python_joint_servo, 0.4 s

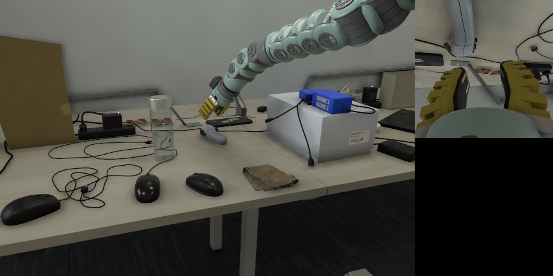R joints -76 16 32 -1 57 -11 -26, 743 168 107, 60 20 -78, -31 95 0, 42. Torso joints 665. Camera -242 732 437, 82 -46 -35, -49 -87 0
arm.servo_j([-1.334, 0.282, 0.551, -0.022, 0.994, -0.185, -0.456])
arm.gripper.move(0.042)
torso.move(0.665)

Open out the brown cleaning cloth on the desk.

arm.servo_j([-1.282, 0.240, 0.535, 0.048, 0.995, -0.240, -0.438])
arm.gripper.move(0.041)
torso.move(0.666)
